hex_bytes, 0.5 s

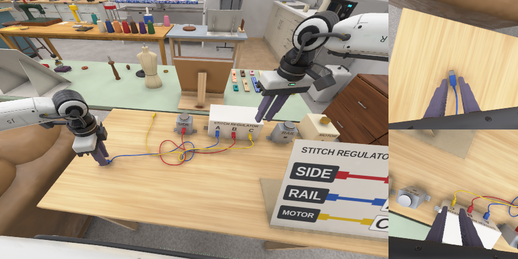R 245 336 358, -1 100 8, -99 0 -14, 28. L -352 478 276, -14 99 -4, -29 0 96, 27. Base. Head 6 48. Camera 1350, 0 74 67, 100 0 0

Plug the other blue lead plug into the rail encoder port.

800800800800800800C837E68048A8805807801CAA800800800800800
